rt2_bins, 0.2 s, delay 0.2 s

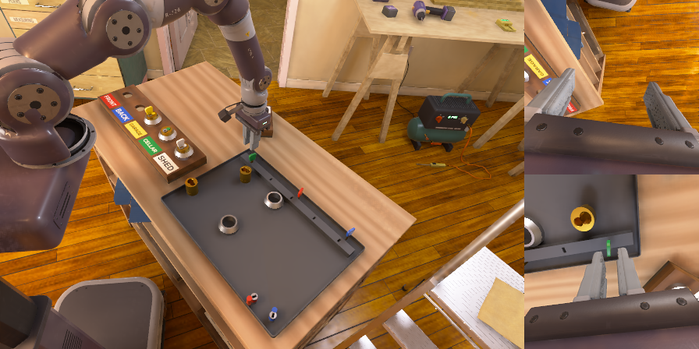R 320 -557 907, 0 1 -100, 81 58 0, 19. L 346 58 1100, 0 0 -100, 0 100 0, 94. Base. Camera -358 -466 1555, 64 -13 -76, -11 -99 7

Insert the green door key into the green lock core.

0 128 127 127 128 128 128 203 128 128 128 128 128 128 0 128 128 128
